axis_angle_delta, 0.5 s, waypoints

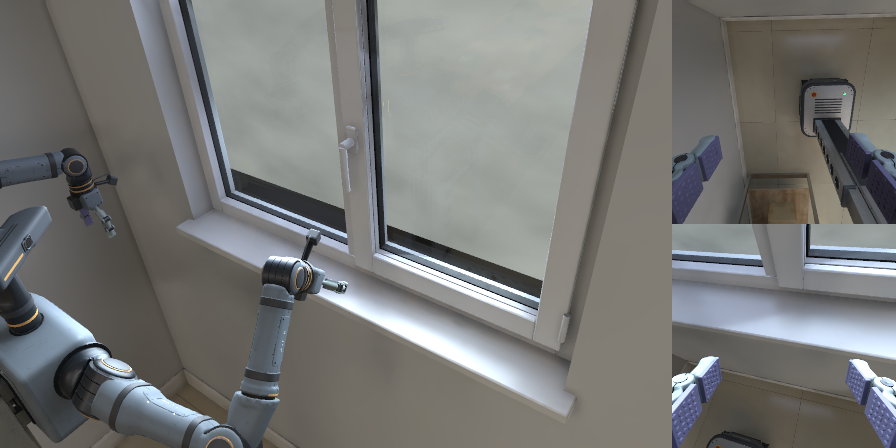R 528 -404 1390, 70 25 -67, 22 -97 -13, 106. L 401 336 1322, 0 0 -100, 0 -100 0, 106. Camera -146 -1064 2209, 61 54 -58, 61 -79 -9

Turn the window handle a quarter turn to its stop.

right position: 14.1 6.3 15.2; rotation: -0.23 -0.80 -0.56 23.6; gripper: 10.6
left position: 0.1 0.1 -0.1
